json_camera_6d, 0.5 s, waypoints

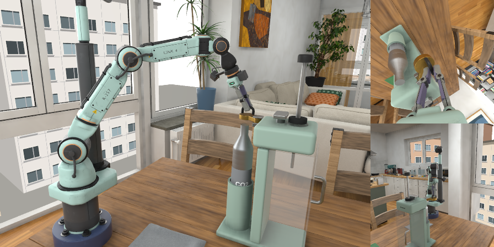R 195 -59 837, 46 84 29, 53 -52 67, 8. Camera 551, 1 -97 -26
{"arm": {"position": [0.195, -0.059, 0.837], "rotation": [-0.710, 0.153, 0.687, 0.535, -0.518, 0.668], "gripper": 0.008}}

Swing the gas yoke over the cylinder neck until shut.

{"arm": {"position": [0.176, -0.057, 0.825], "rotation": [-0.895, 0.324, 0.306, 0.175, -0.376, 0.910], "gripper": 0.005}}
